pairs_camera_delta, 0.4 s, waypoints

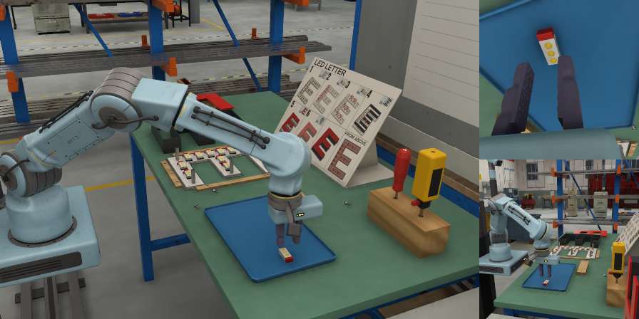R 90 168 984, 0 91 42, -95 13 -29, 25. Base. Camera 622, 1 -91 -42

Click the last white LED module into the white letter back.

position x=-2 y=+27 z=+18 rotation rx=+0.0 ry=-1.2 rz=-0.7 | base forward=+0 left=+0 turn_left=+0.0
